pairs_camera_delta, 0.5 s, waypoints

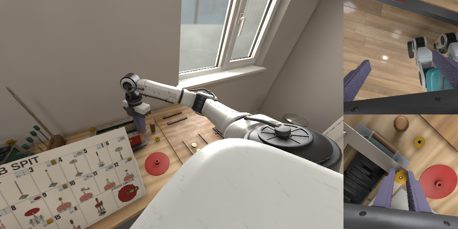R -161 80 607, 0 79 61, 85 32 -42, 23. L -312 276 -36, 0 79 61, 61 -48 62, 128. Base. Head -52 38. Camera 561, 0 -79 -61

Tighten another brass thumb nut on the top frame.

R: position x=+0 y=+0 z=+0 rotation rx=+0.0 ry=+0.7 rz=+0.5 grip=+11 | base forward=+0 left=+0 turn_left=+0.0
